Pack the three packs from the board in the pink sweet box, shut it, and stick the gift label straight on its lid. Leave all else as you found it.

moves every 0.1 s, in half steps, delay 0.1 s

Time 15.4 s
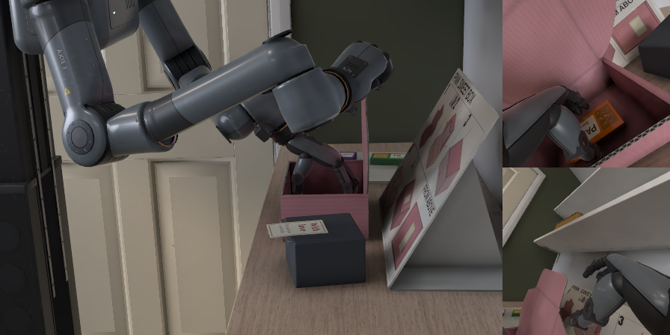C516 R542555558531552580555422529047t517503624i527588625m506544575r487540567e437568548 L528617602500600500401500511071t517498624i528410625m506410624r483409621e463565686

L500416511500496500500
L502424533500486500500e504496516
L504446563501476502500i500499500m500499500e493498526
L506474592501464502500e477504536
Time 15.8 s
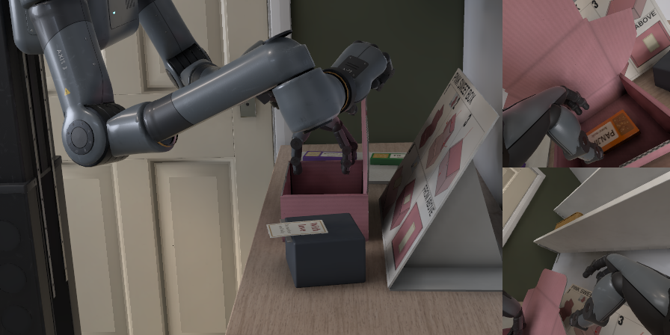C516 R542555558531552580555422529047t517503624i527588625m506544575r487540567e437568548 L528600607501600499400501504071t517498624i528410625m506410624r483409621e464564688

L507494611500456500500r500499500e464506541
L507500617502454499500e462506542
L507500617503454501500t500501500m500499500e463504537
L507500617501452502500e464502535
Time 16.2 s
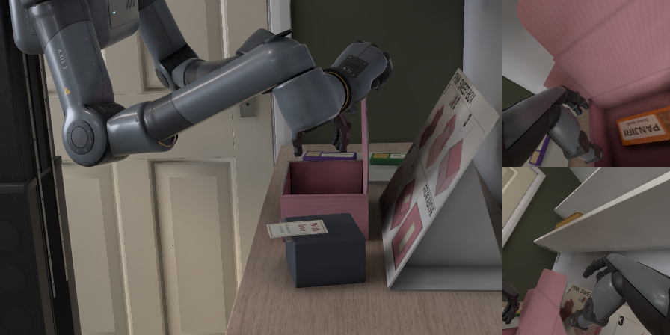C516 R542555559531552580555422529047t517503624i527588625m506544575r487540567e437568548 L530598631500600500404500472072t517498624i528409625m506409624r483409621e457565697

L509502616500452500500i500499500r500499500e467500531
L510502618502454499500e467498527
L510502618503454501500m500499500e472498523
L511504615501452502500e479498518
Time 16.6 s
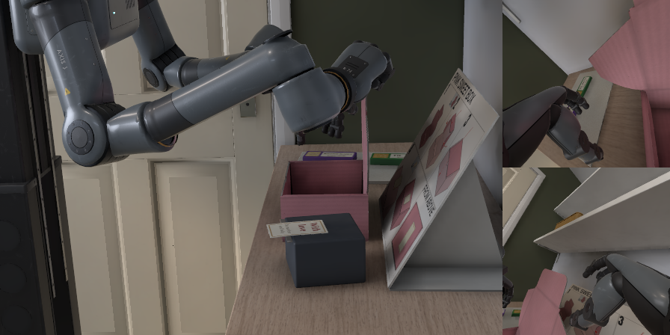C516 R542555558531552580555422529047t517503624i527588625m506544575r487540567e437568548 L531598657500600500420500441074t517498624i528408625m506408624r483408621e449565704

L518510611501452502500e487498511
L524518604502452499500e499498503
L529522596502454499500e509500497
L533526588502454499500e518500491
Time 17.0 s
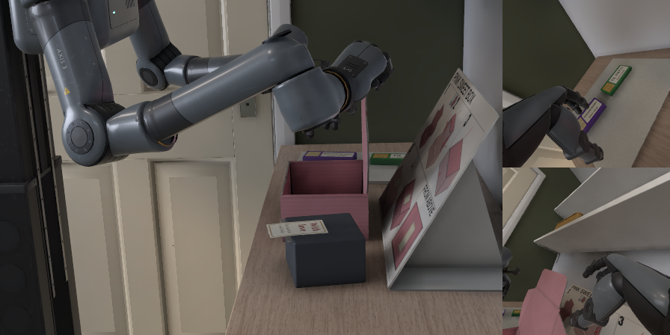C516 R542555559531552580555422529047t517503624i527588625m506544575r487540567e437568548 L535601681499600500446499416074t517499624i528408625m506408624r483408621e446565707

L533526577502460499500e524498491
L523520557502470499500
L514512537502480499500
L506504517
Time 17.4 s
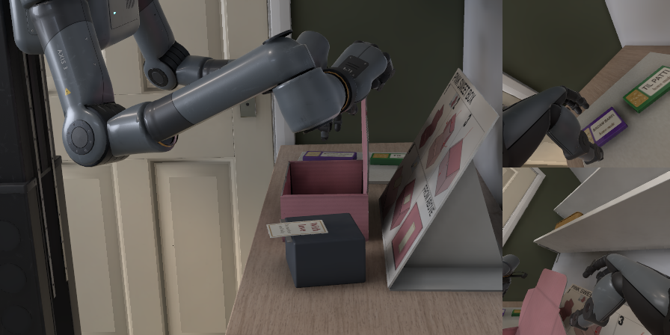C516 R542555559531552580555422529047t517503624i527588625m506544575r487540567e437568548 L541606696499600500471500404074t517499624i528408625m506408624r483408621e450565705

hold
hold
L499500498500500500500
L500510500
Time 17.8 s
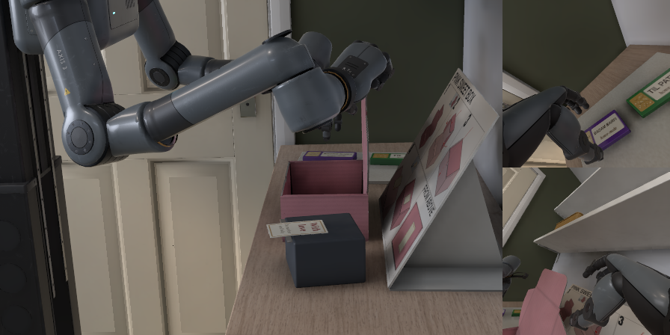C516 R542555558531552580555422529047t517503624i527588625m506544575r487540567e437568548 L542606697499600500473500404074t517499624i528408625m506408624r483408621e451565705

L500532500
L498548501t500498500i500501500m500501500r500501500
L499548503499502498500t500494500i500503500m500502500
L499542503t500499500i500501500m500501500r500502500
